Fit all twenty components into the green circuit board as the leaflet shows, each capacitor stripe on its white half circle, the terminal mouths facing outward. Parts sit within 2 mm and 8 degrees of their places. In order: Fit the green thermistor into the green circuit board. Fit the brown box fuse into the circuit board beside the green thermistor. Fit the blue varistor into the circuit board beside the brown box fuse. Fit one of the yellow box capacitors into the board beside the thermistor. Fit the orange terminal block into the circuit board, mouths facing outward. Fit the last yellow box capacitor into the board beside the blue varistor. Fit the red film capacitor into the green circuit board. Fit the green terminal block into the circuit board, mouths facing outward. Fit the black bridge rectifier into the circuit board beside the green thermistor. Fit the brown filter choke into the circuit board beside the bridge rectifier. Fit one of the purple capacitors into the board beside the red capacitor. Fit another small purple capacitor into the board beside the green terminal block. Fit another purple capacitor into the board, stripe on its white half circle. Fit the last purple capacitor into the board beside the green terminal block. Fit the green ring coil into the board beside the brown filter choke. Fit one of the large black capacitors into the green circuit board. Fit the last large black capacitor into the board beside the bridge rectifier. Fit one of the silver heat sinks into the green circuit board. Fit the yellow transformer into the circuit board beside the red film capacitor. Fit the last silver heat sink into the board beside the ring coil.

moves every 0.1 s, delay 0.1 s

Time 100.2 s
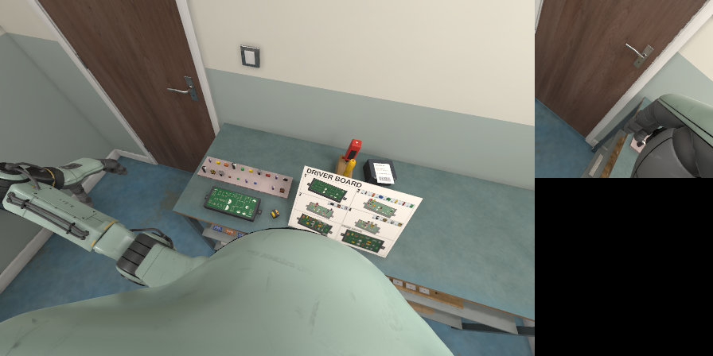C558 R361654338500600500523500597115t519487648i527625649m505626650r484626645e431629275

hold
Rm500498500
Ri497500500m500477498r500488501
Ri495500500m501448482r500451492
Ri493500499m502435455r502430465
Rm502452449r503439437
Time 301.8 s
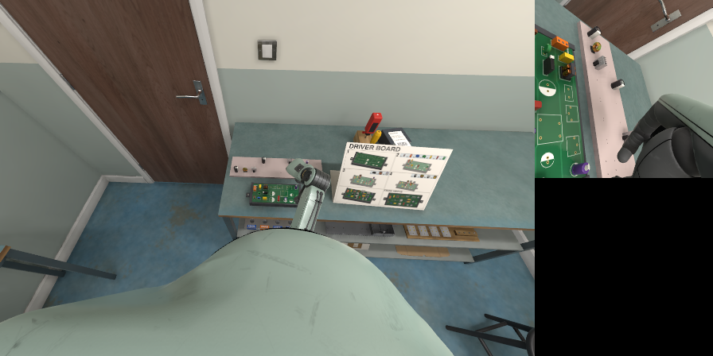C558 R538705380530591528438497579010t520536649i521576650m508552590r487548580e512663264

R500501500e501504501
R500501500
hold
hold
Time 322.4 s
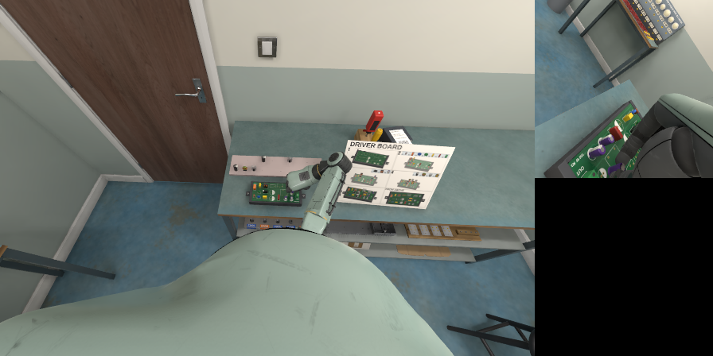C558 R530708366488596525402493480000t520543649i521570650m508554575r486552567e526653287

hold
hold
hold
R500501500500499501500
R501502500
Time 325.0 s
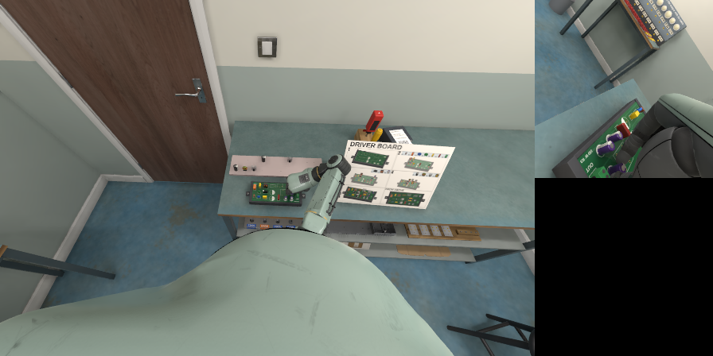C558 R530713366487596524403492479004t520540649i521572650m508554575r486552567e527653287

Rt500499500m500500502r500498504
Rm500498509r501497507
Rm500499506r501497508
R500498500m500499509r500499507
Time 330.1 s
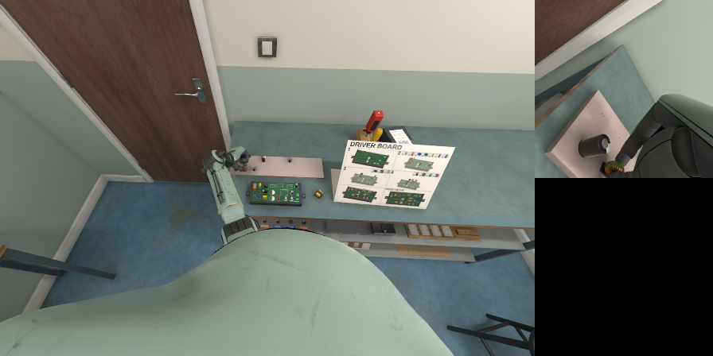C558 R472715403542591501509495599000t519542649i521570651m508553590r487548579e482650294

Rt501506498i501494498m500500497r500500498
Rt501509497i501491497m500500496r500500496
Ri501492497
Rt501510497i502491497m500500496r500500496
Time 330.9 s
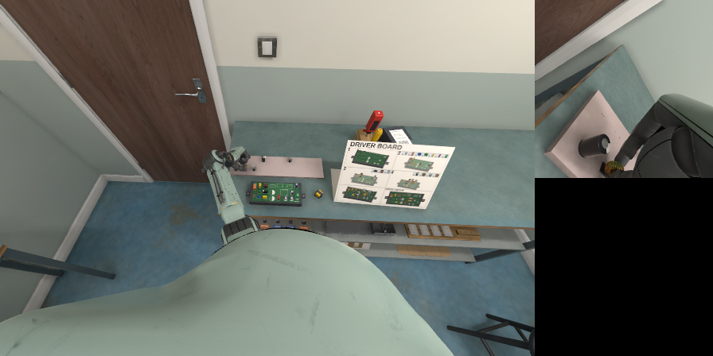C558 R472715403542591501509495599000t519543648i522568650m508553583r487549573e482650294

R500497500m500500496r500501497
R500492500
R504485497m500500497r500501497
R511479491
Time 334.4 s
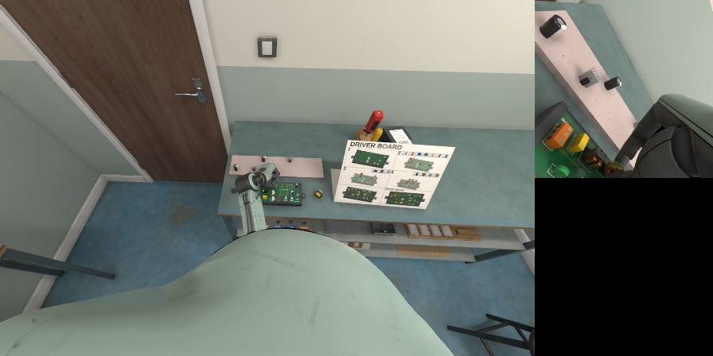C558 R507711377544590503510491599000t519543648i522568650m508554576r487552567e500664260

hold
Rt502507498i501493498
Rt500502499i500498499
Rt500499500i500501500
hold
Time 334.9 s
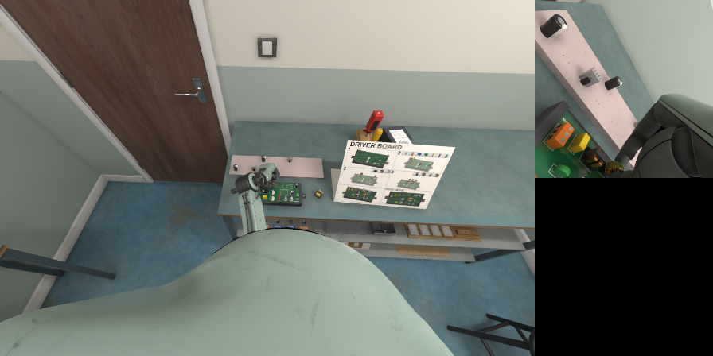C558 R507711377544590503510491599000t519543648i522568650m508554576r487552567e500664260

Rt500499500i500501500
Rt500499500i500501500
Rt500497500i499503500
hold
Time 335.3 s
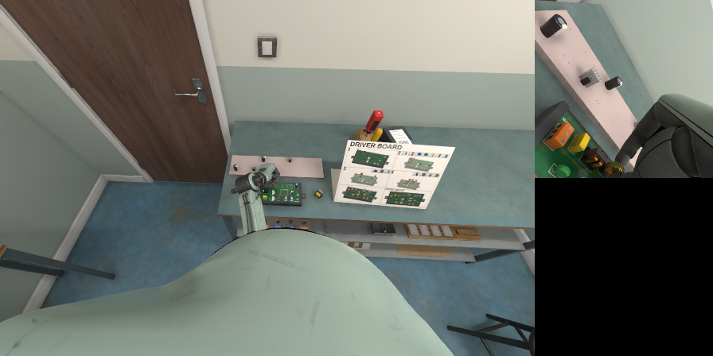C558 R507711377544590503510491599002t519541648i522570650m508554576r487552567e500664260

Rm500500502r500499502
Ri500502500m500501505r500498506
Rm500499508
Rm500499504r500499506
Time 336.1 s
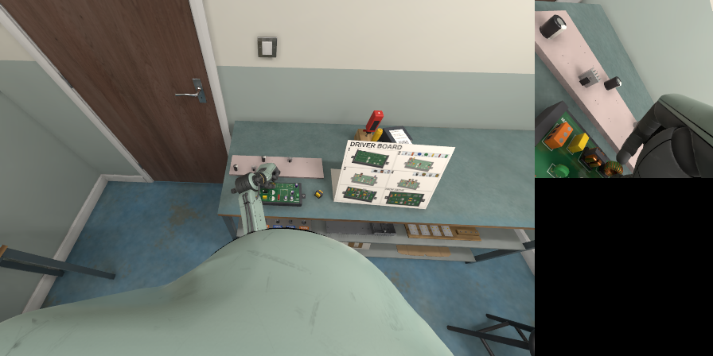C558 R507709377544590503510491599005t519539648i521574650m508552586r487549577e500664260

R475488515499500498500
R462494523498500497500
R453499528498499495500
R449500529498499495500
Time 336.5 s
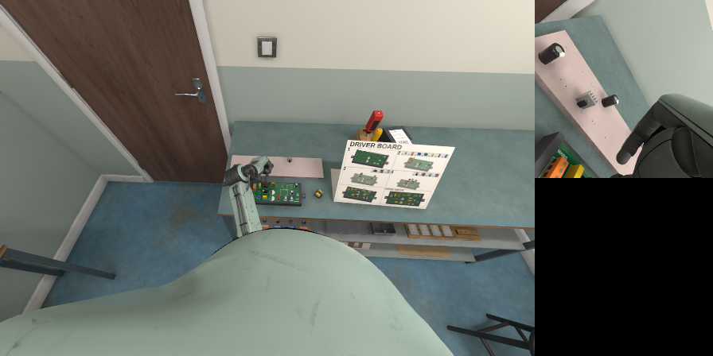C558 R497704383546589502510493599005t519539648i521574650m508552589r487549579e496662269

R449500529498499496500
R453499527498498496500
R457500525499498496500
R462503521499499497500
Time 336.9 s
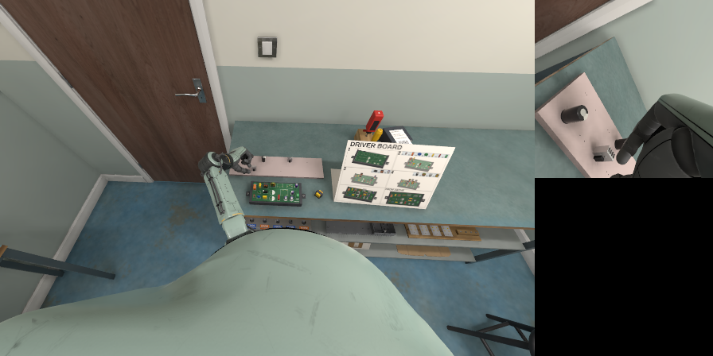C558 R477704394553585500508495600005t519539648i521574650m508552589r487549579e483654287

R468504518499499498500
R478506513500499499500
R488508507500499500500
R495507503
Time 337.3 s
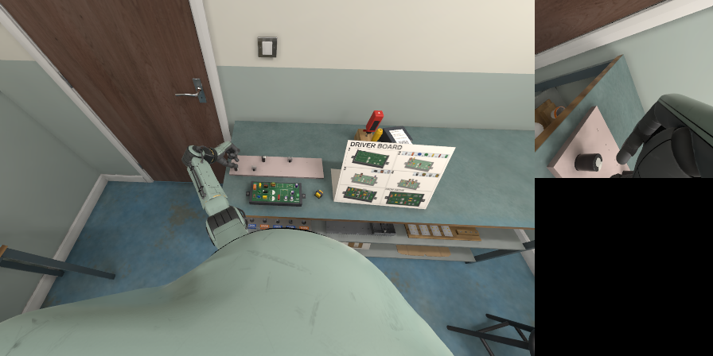C558 R461706403558582499507496600005t519539648i521574650m508552589r487549579e472643299

hold
R500500500
hold
Rt501499500i500501500
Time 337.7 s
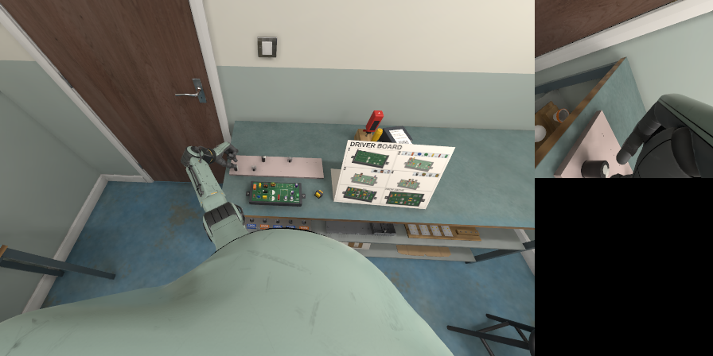C558 R460708404557582499506496600005t519539648i521574650m508552589r487549579e471642301

R500501500t500495500i499504500
R500502500t500492500i499507500
R500502500
R500502500
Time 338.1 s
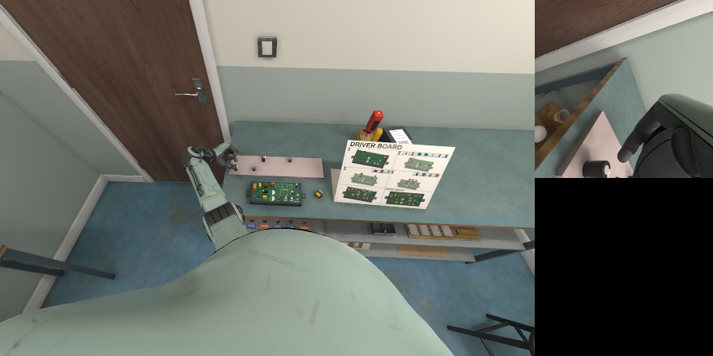C558 R460708404557582499506496600011t519535648i521577650m508552589r487549579e471642301

R500503500
R500503500
R500502500
R500502500
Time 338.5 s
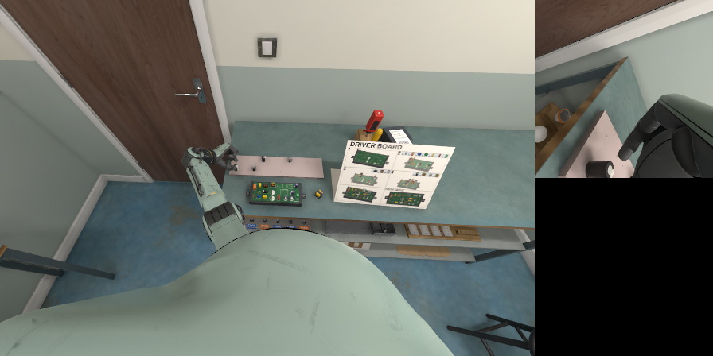C558 R460710404557582499506496600017t519531648i520581650m508552589r487549579e470641301

R500506499
R500509499
R500509500
R500507500
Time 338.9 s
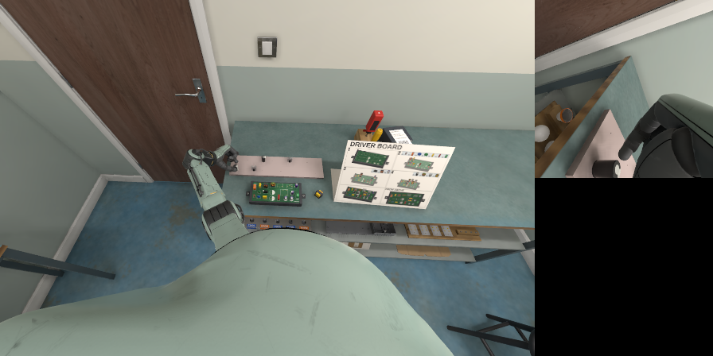C558 R460712404557582499506496600017t519531648i520581650m508552589r487549579e470641302

R500504500
hold
R500500500
hold
Rt500501500i500498500
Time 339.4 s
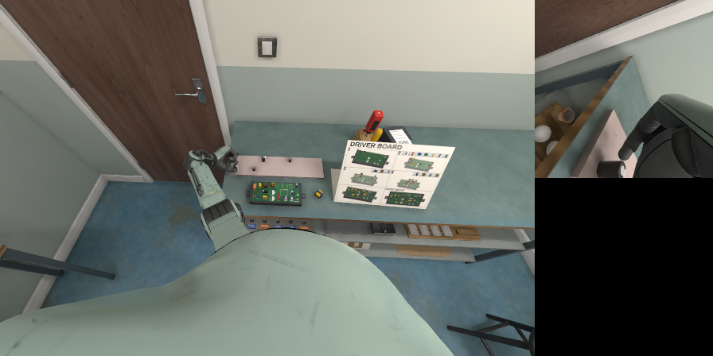C558 R459714404557582499506496600017t519531648i520581650m508552589r487549579e470640303

Rt500504500i500494500
Rt501505500
Ri501494500
Rt500504500i501494500
Ri501494500
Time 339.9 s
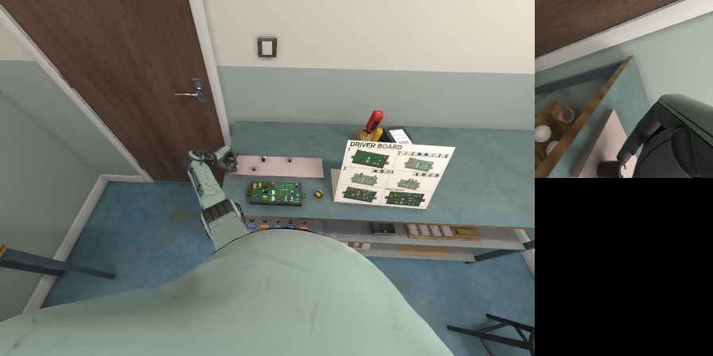C558 R459714404557582499506496600010t520535648i521575650m508552589r487549579e470640303

Rt500501500i500497499
Rt501506498i501494497m500500498r500500498
Rt501509498i501491497m500500496r500500496
hold
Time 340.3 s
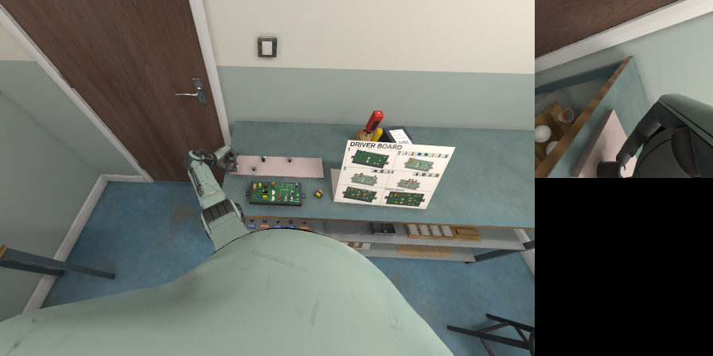C558 R459714404557582499506496600009t519535649i521573650m508552589r487549579e470640303

Rt501509498m500500496r500500497
Rm500500496r500500497
Rm500500496r500500497
Rm500500496r500501497
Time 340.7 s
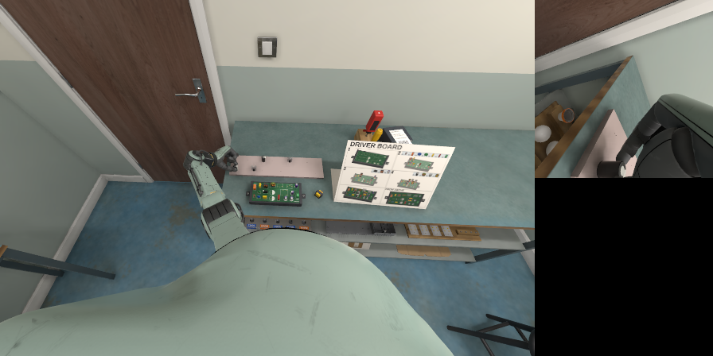C558 R459714404557582499506496600008t519536649i521572650m508553584r487549574e470640303

R501495500m500500496r500501497
R501489499
R505484495m500500497r500501497
R511481489
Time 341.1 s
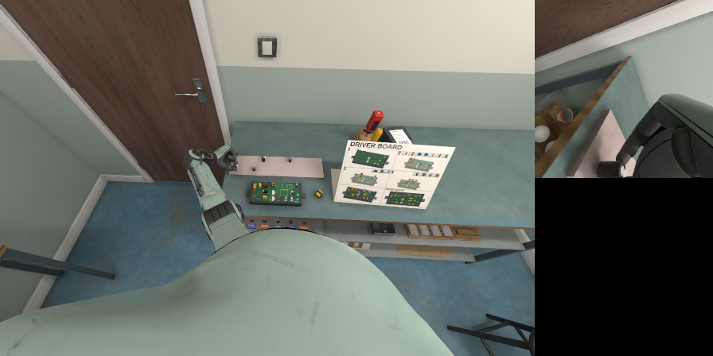C558 R460713404557582499506496600008t519536649i521572650m508553580r487550571e470641301

R517481484500501500500m500501497r500501498
R524485478
R529490473
R534493469499501499500
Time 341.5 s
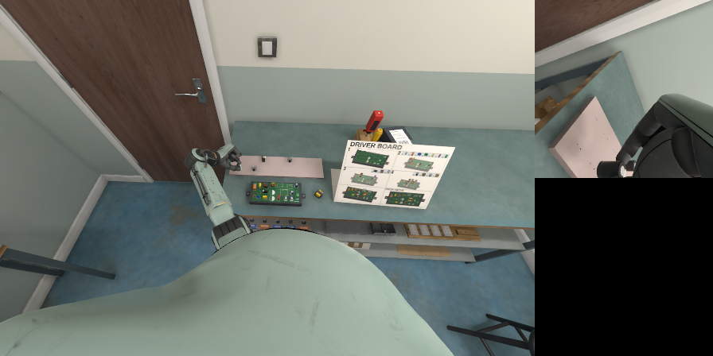C558 R467704397556583500506496600008t519536649i521572650m508554576r487551568e477650291

R538495464499502499500
R541498460
R544500458
R544501459499502500500
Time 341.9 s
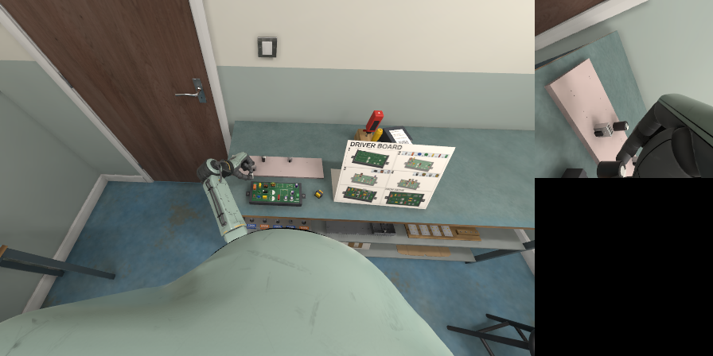C558 R483702381556583499508496600008t519536649i521572650m508554576r487551568e489660274

R542502461
R536505467
R526510475
R517512484499501499500
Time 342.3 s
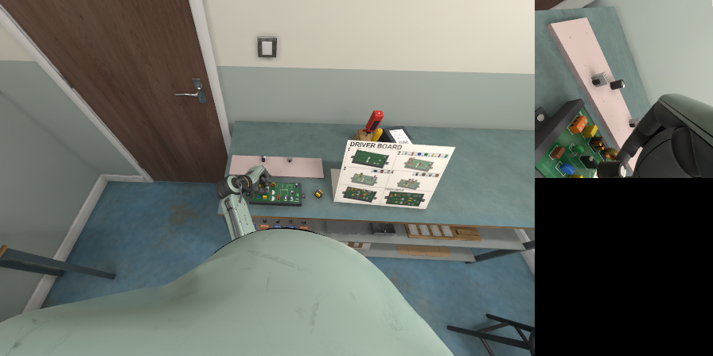C558 R500703365556583498509497600008t519536649i521572650m508554576r487551568e499665256

R508511493
R501509499
hold
R500501500
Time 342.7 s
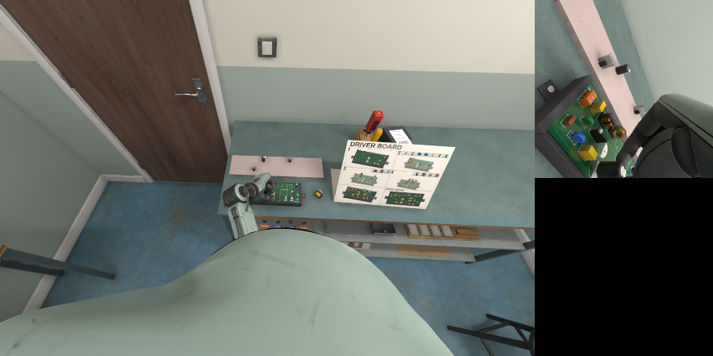C558 R505707360556583497510498600008t519536649i521572650m508554576r487551568e501666251

hold
hold
R500500500501500500500
R500501500502500501500
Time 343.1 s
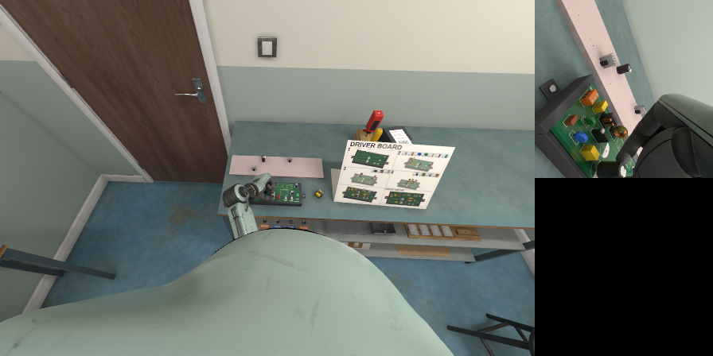C558 R505708360556583496510498599008t519536649i521572650m508554576r487551568e501666251

hold
R501501500
hold
R500501500
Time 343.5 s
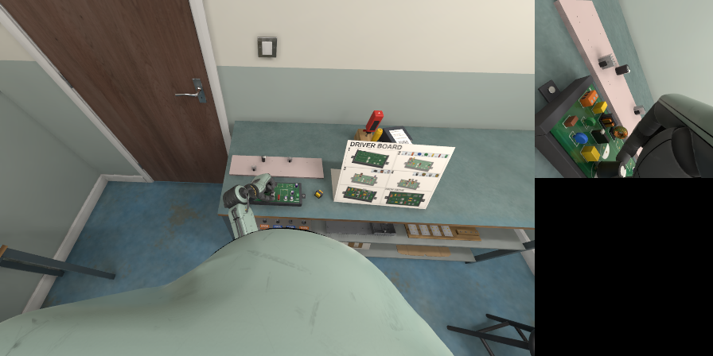C558 R505708360556583498510496599008t519536649i521572650m508554576r487551568e501666250

R500502500
R500503500
hold
hold
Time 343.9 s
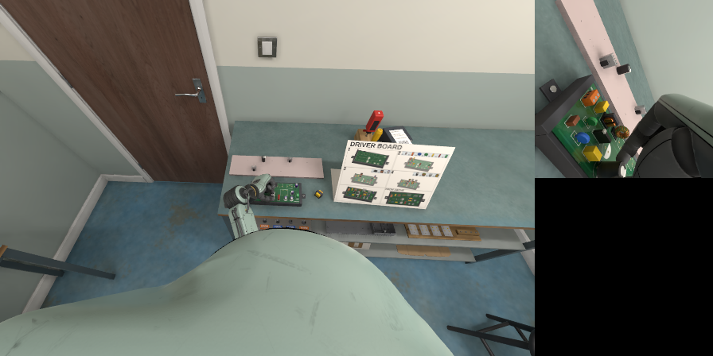C558 R505709360556583498510496599008t519536649i521572650m508554576r487551568e502666250

hold
R500502500
R500503500
R500502500
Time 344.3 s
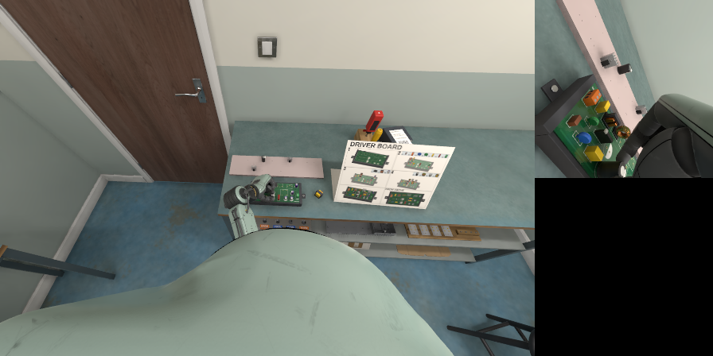C558 R505709360556583498510496599008t519536649i521572650m508554576r487551568e502666250

Rt502509498r500501499
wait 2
Rt501504499i500496499
Rt499500500i500499500r500499501
Rt500499500i500501500
hold
Rt501499500i500501500
Ri500501500
Rt500496500i499504500
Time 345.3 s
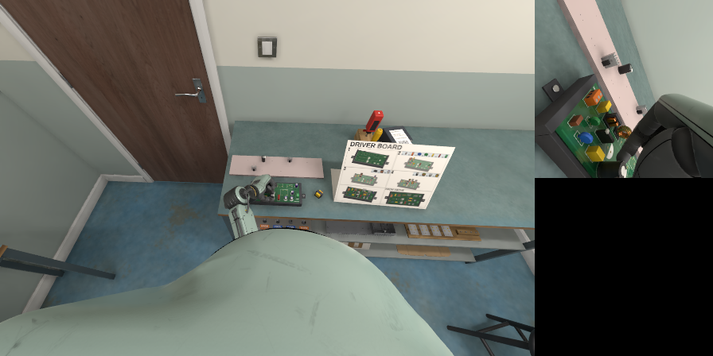C558 R505710360556583498510496599011t519534649i521574651m508554576r487551568e501666250

hold
Rt500498500i499504500m500500502r500499502
Rt500501500m500499506r500498506
Rm500497507r500497508
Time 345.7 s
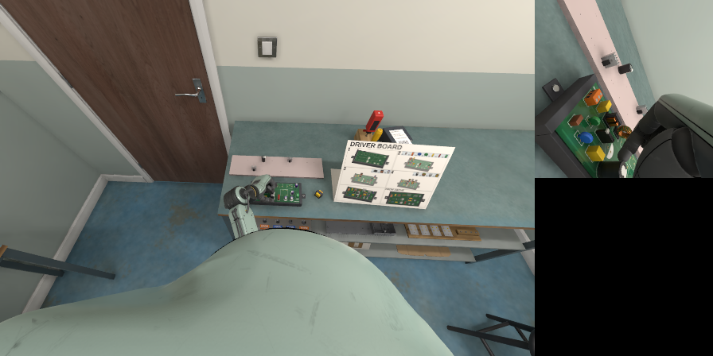C558 R505710360556583498510496599016t519531649i520578651m508554577r487550569e502666250

Rt500502500m500499508r500499507
R500495500r500500505
R500487500i500500499m500501505r500500504
R499483506500496500500
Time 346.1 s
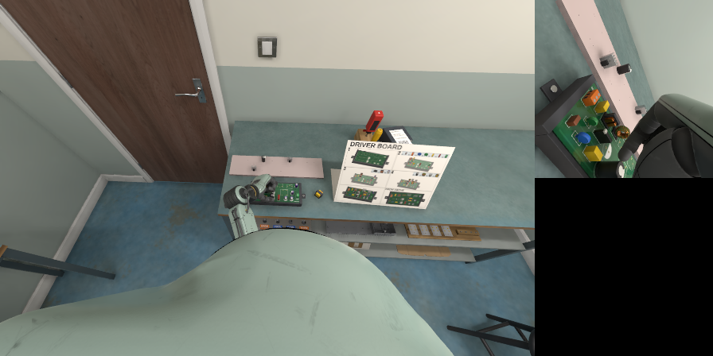C558 R505709360556583498510496599014t519533649i520579651m508552585r487549577e501666250

R496484517500490500500m499500503
R495489529500483499500m499500502
R493495540500477499500
R492499546500475500500
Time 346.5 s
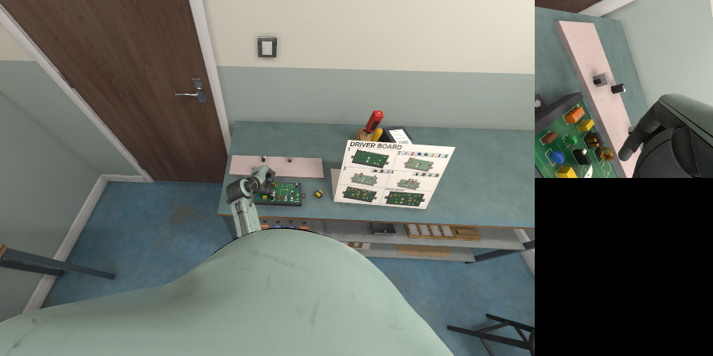C558 R503703371556583509490496599014t519533649i520579650m508552589r487548580e501665253

R492500547500474500500
R493500545501474500500
R493500544501474500500
R494500542501475500500
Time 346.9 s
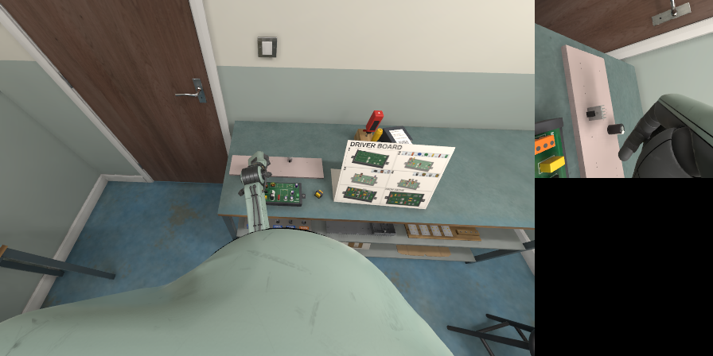C558 R500703392549582529453498588014t519533649i520579650m508552589r487548580e500664264

R495500542501476501500
R495502540501478501500
R495505535501481501500
R496509528501484501500
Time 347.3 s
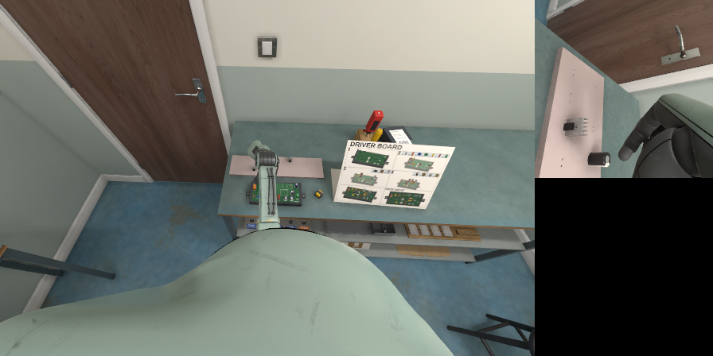C558 R497703408538582543428498569014t519533649i520579650m508552589r487548580e502659280

R498511517501489501500
R499511508501494501500
R499507503
hold
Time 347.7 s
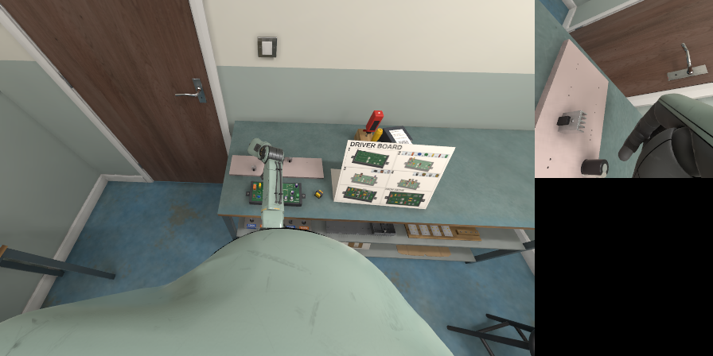C558 R495708417530581550417496556014t519533649i520579650m508552589r487548580e504655289

hold
R500501499t500499500i500501500
R500503500t500498500
R500505500
R500505500i499501500
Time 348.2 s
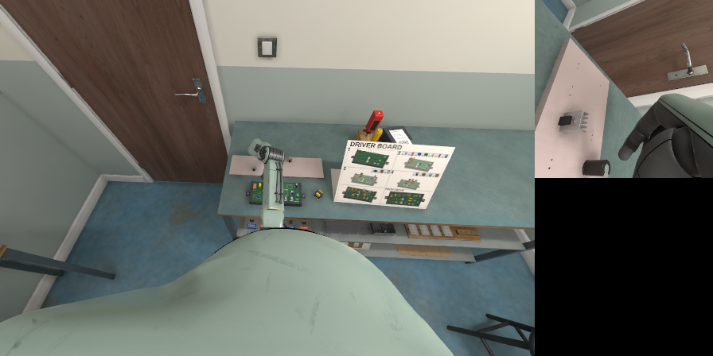C558 R495708418529581550417496556015t519532649i521580650m508552589r487548580e504655290

R500506500
R500508500
R500510500
R500509499
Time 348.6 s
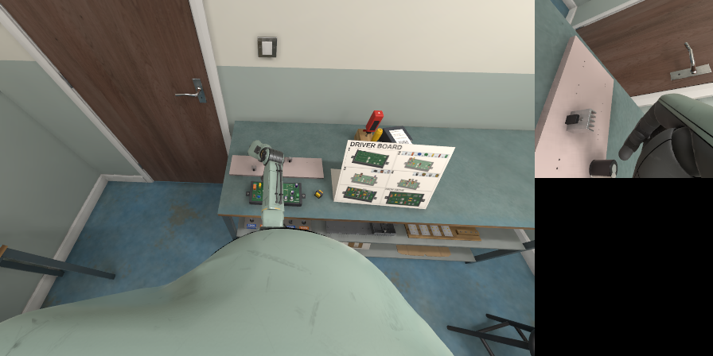C558 R495711418529581550417496556016t519531649i520581650m508552589r487548580e504655290

R500506500
R500504500499500500500
hold
hold
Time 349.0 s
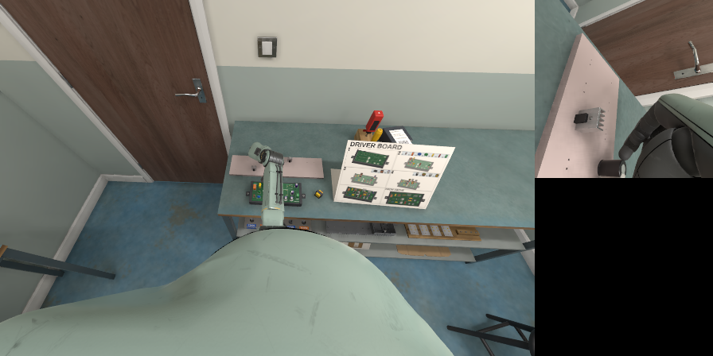C558 R495714418529582549417496556016t519531649i520581650m508552589r487548580e504654291

hold
Rt500504500i500498500
Rt500505500i500496500
Rt500505500
Rt500504500i500496500
Rt500504500i500496500
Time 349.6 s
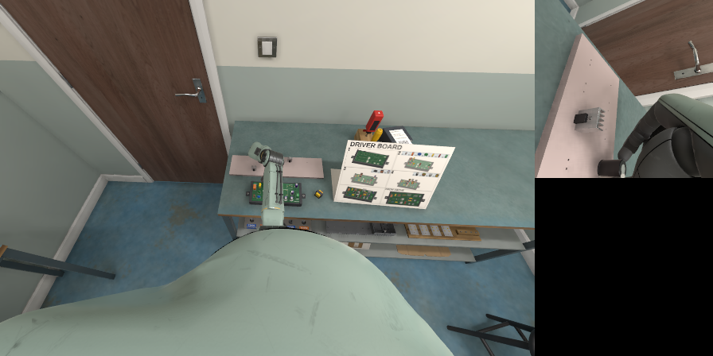C558 R495714418529582549417496556010t519536649i520578650m508552589r487548580e504654291

Rt500504500i500496500
Rt500501500i500499500
Rt501504499i501496499m500500499r500500499
Rt501508498i501492498m500500496r500500496
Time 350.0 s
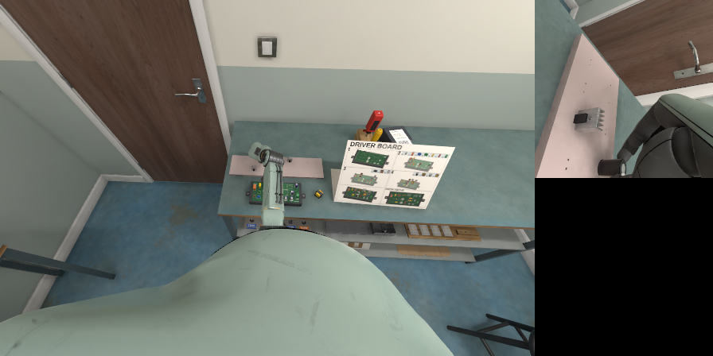C558 R495714418529582549417496556007t519538649i521576650m508552589r487548580e504654291

Rt501509497i501492497
Rt501510497i501491497m500500496r500500496
Ri501491498m500500496r500500497
Rr500500497
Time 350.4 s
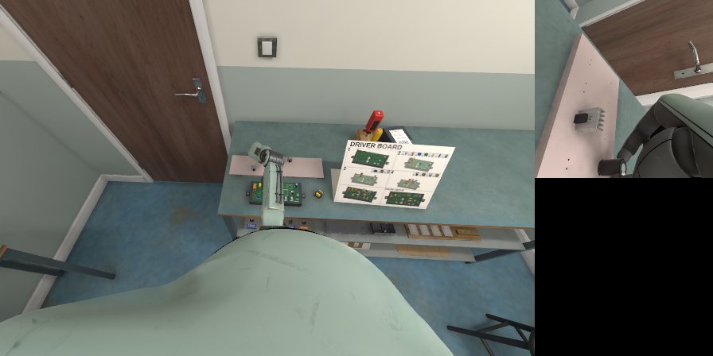C558 R495714418529582549417496556006t519539648i521575650m508552585r487548576e504654291

Rt501509498m500500496r500500497
Rm500500496r500501497
R500496500
R500490499m500500497r500501497
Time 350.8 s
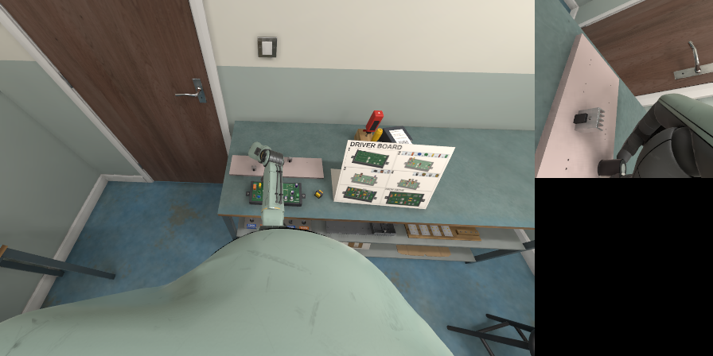C558 R495714418529582549417496556006t519539649i521574650m508553580r487549571e504654291

R501482493m500501497r500501497
R503475483
R507475470
R510481457500501501500m500501499r500502499
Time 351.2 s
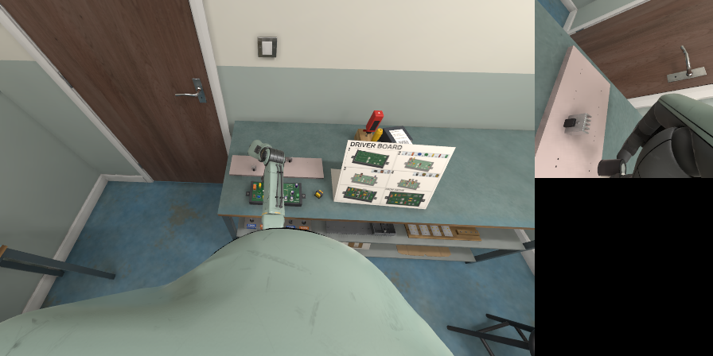C558 R496707414529582549417496556006t519539649i521575650m508553577r487550568e505657286

R512487449
R513493443500502501500
R514498440
R514502441
